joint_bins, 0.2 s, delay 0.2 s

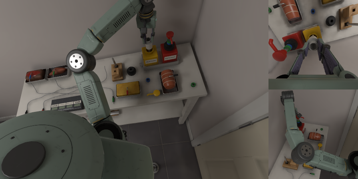R joints -35 119 78 77 64 107 131, 748 -86 220, 0 1 -100, 0 100 1, 27. Torso joints 608. Base. Camera 187 -210 837, 39 21 -90, 17 -97 -16

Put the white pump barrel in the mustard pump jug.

126 123 131 137 131 122 124 45 128 128 128 128
